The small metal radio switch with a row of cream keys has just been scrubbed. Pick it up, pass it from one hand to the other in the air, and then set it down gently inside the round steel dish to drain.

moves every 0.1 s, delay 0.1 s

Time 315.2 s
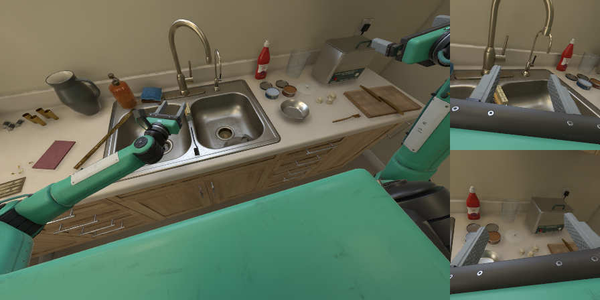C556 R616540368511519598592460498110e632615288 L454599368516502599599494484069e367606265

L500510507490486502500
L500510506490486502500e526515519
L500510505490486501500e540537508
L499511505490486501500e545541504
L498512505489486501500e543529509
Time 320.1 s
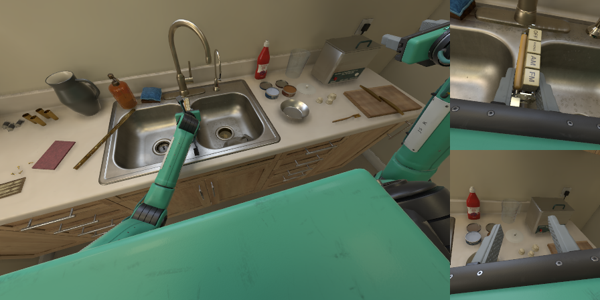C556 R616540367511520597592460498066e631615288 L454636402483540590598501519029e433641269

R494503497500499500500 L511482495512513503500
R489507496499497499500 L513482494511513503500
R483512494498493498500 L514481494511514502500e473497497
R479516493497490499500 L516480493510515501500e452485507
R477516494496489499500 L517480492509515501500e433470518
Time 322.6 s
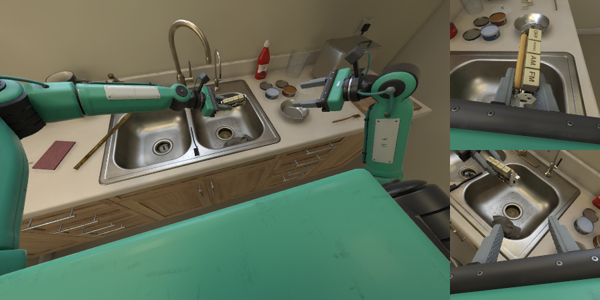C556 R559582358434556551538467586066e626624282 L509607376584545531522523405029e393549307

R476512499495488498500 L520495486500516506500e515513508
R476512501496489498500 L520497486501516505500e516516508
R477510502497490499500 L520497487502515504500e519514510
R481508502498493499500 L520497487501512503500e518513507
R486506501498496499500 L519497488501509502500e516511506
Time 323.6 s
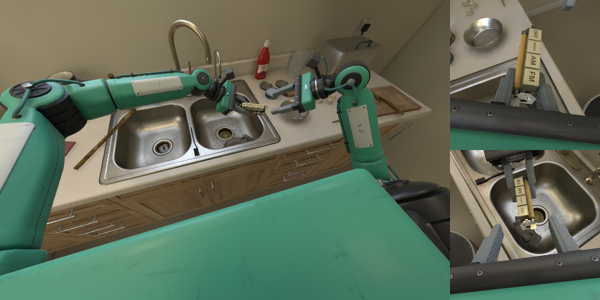C556 R543591359427562529516474595066e624621291 L525605367584555501485526405029e405556312

hold
R500498498
hold
R499498498
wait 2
R493504501
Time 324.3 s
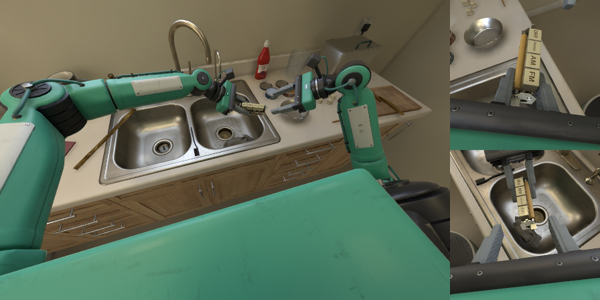C556 R544590359427562529516474595066e624621291 L525605367584555502485526405029e405556312

R487511504501499500500
R480517507
R475521509501499500500e483513506 L499499499500501500500
R477520508
R482516507
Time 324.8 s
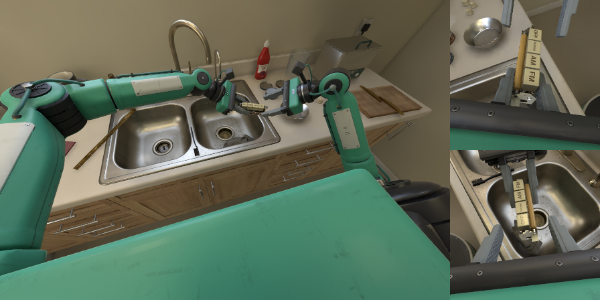C556 R534599363427562528514473595066e618625293 L525605367584555501484526405029e405556312

R487511504
R490507502
R495503500
R498501499500499500500
hold
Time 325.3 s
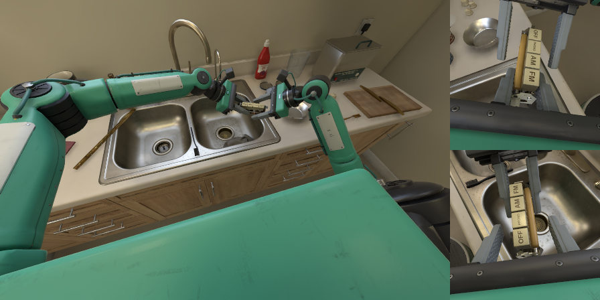C556 R529604366427562529515473595066e615627294 L525605367584555501484526405029e405556312

hold
R500498498500500500460
R500498498500500500460
R499499498500500500460
R499499499500500500460
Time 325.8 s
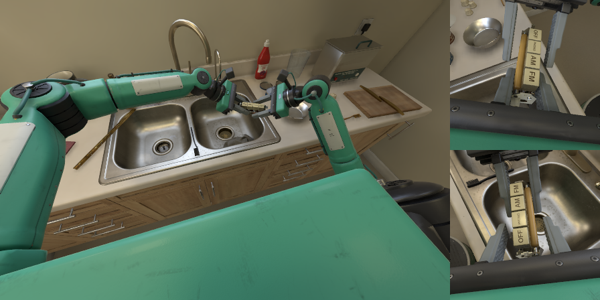C556 R529604366427562528514473595040e615627294 L525605367584555501484526405029e405556312

hold
R499499498
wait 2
L499498498500500500540
L499498499500500500540
L499499499500500500533
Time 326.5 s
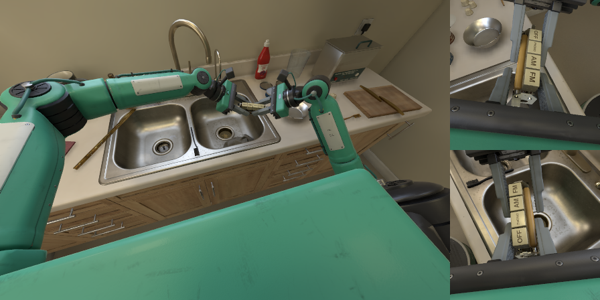C556 R529604366427562528514474595028e615627294 L525605367584555501484526405058e405556312

hold
hold
hold
R504498497501501500500 L496497498
R513496496 L489493498
R524496497499504501500 L482488497
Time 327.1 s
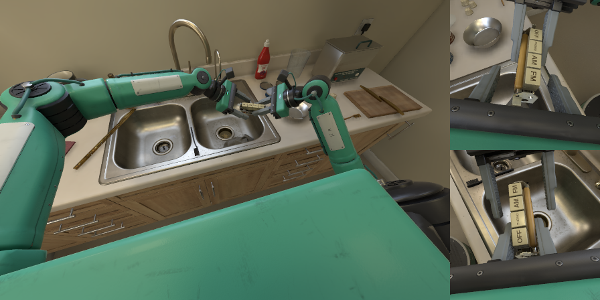C556 R531604365427562529514473595028e617627292 L524604367584555501484526405070e403555311

R533497502498510502500e511500482 L475484496
R537498508497514503500e508503481 L470484496
R537500513496516503500e506503484 L468485496
R536504517496517503500e504503487 L468486495
R535505519497517503500e501503489 L468487495
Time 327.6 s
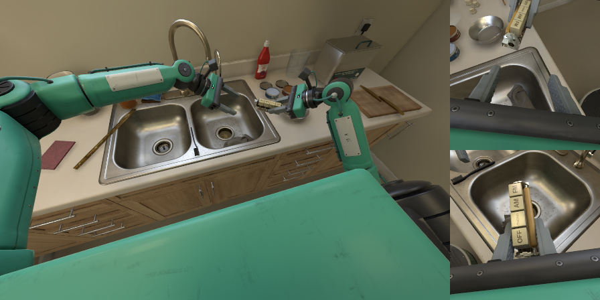C556 R548603369431561539534479592028e621627284 L511597366584555501484526405070e393552307

R534506520497517503500e499503492 L471489495
R533508521497516502500e498503496 L477491495
R532509523497517502500 L485494496
R531510524497517503500 L494497498
R530511523497517503500
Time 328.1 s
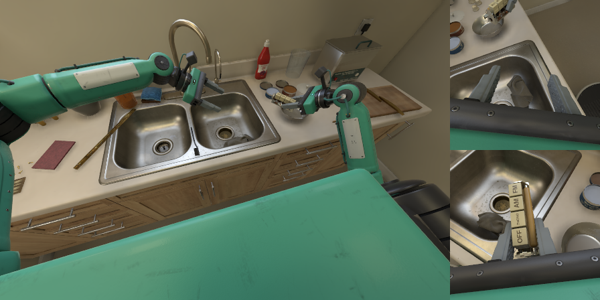C556 R567608381443560556562487578028e621629279 L498592364584555501484526405070e383550301

R530512523497517503500
R529513523497516503500
R528515523497517503500e490505507
R527518522497517503500e488507507
R525520520497516503500e489506506
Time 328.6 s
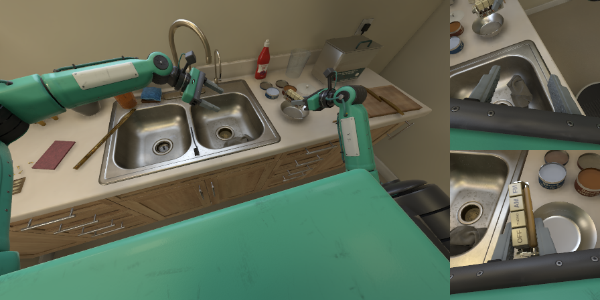C556 R583616395459561567583496555028e619631280 L497592364584555501484526405070e383550301

R521520516497513502500e491504505
R515518511498507501500e493503503
R508512506500503500500 L499499498
R503504501
R500500499
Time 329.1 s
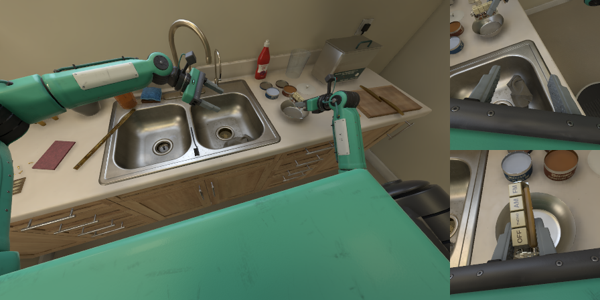C556 R594627403470563571592501538028e614633281 L497593364584555501484526405070e383550301

hold
hold
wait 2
R498497498
hold
R499498499
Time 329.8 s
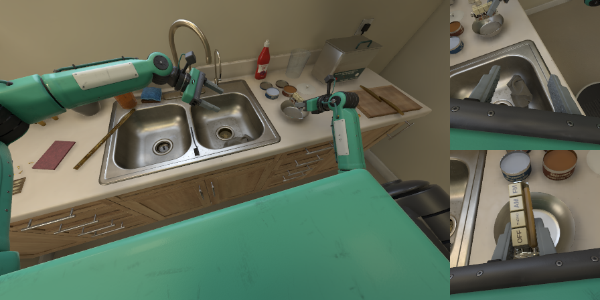C556 R594627403470563571592501538028e615633281 L497593364584555501484526405070e383550301

hold
hold
R499507501
R498516503
R497524503
R498527502
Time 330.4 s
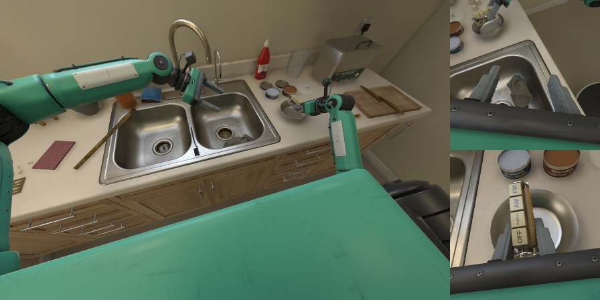C556 R593632405470563571592501538028e614634281 L497593364584555501484526405070e383550301

R499522501
R499515500
R499510499
R500506498
R500502498
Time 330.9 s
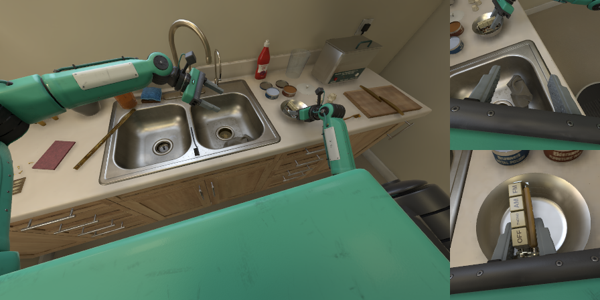C556 R593643406470563572592501538028e611637278 L497593364584555501484526405070e383550301

hold
R499500498499500500500
hold
hold
R499501498499500500524
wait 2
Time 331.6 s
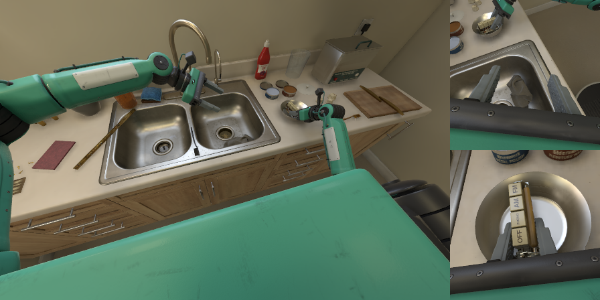C556 R593643406470564571593501538040e611637278 L497593364584555501484526405070e383551301

R500498499
R500496499e497502503
R501491496
R501484493
R503475490
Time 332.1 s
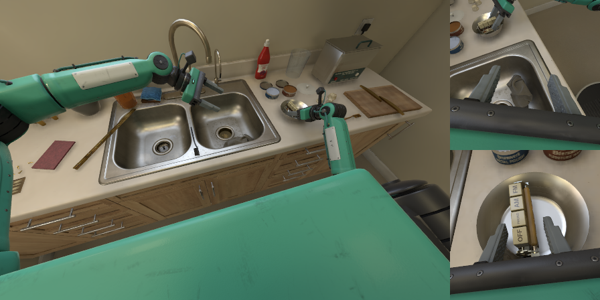C556 R594640404470564571593502538052e612636278 L497592364584555501484526405070e383550301

R506467486
R507463482
R507460480e511492498
R507462479
R507463480
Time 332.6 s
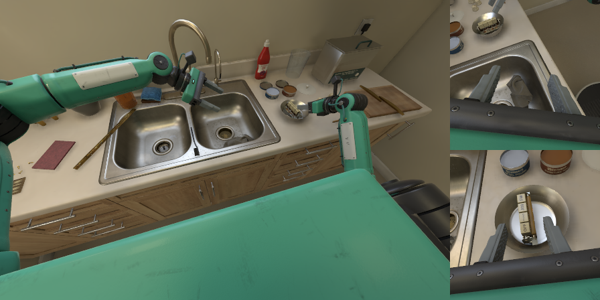C556 R598620395470564571593501538052e619632276 L497593364584555501484526405070e383550301

R506471483
R505479488501500500500
R502489493
hold
R499498499
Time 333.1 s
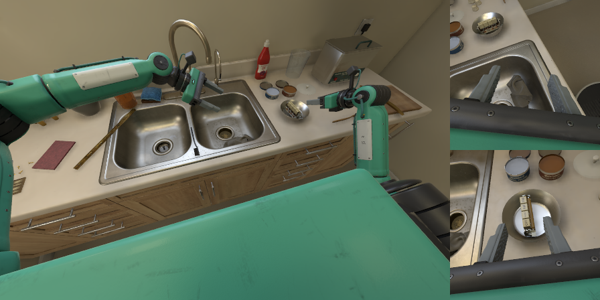C556 R600611390470563571593501538052e622630275 L497593364584555501484526405070e383551301

hold
hold
hold
hold
hold
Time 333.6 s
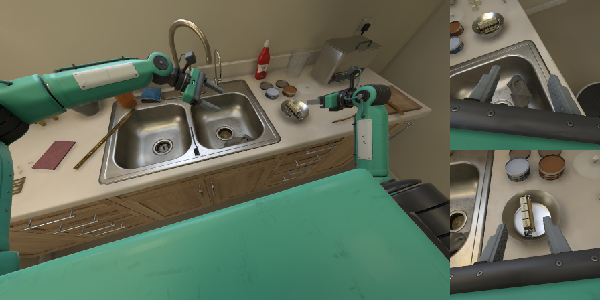C556 R600611390470563571593501538052e622629275 L497593364584555501484526405070e383551301

hold
hold
hold
hold
hold
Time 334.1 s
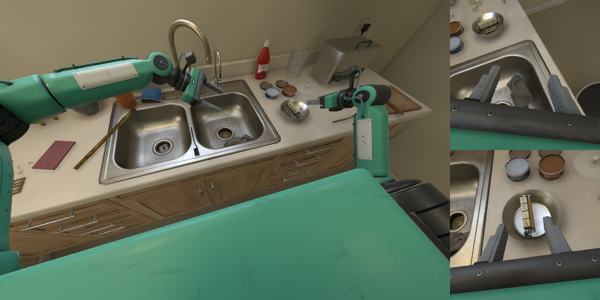C556 R600611390470563571593501538052e622629275 L497593364584555501484526405070e383551301

done
